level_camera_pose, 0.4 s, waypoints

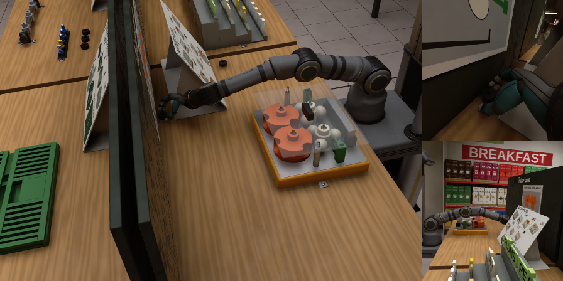R -239 927 1177, -66 73 -18, -39 -13 91, 45, tips 13 10 104, 18 68 105, 3 68 105. Base. Camera 949, -5 67 74, 100 8 0
R440732544434573482461487591045t500500500i500500500m500500500 B500500500

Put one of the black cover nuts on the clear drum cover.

R440733544434572481461488591045t500501500m500501500
